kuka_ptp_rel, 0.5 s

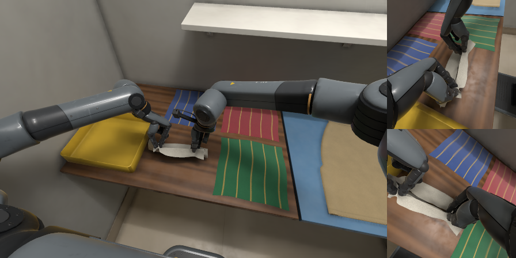R joints 87 30 -95 81 -91 59 -109, 475 82 81, -48 11 -87, 88 3 -48, 0, tips 18 43 121, 24 57 125, 6 54 122, -14 43 56. L joints 33 71 -45 113 92 -67 4, 465 211 89, -48 -2 -88, -64 69 34, 0, tips 17 -30 122, 23 -44 123, 6 -45 123, -14 -42 56. Torso joints 677. Base. Head 11 50. Camera 125 16 627, 62 13 -77, 20 -98 0

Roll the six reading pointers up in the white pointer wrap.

R: PTP_REL {A1 -0.78, A2 -0.53, A3 1.38, A4 -3.33, A5 3.97, A6 2.55, A7 -4.31}
L: PTP_REL {A1 2.79, A2 -1.65, A3 -0.38, A4 -2.64, A5 1.81, A6 -4.09, A7 1.26}
